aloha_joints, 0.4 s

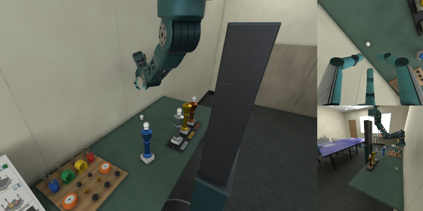R joints 37 45 65 -19 -76 -153, 525 -378 286, -2 0 -100, -42 91 1, 41, tips 0 -29 153, 24 14 152, -25 15 153. Torso joints 839. Base. Camera -135 461 697, 47 -75 -47, -85 -53 1
[0.643, 0.789, 1.142, -0.328, -1.325, -2.670, 0.28, 0.000, -0.029, 0.153, 0.024, 0.014, 0.152, -0.025, 0.015, 0.153, 0.839, 0.000, 0.000, 0.000]

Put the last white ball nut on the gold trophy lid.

[0.624, 0.799, 1.116, -0.269, -1.269, -2.746, 0.28, 0.000, -0.029, 0.153, 0.025, 0.015, 0.152, -0.025, 0.014, 0.153, 0.839, 0.000, 0.000, 0.000]
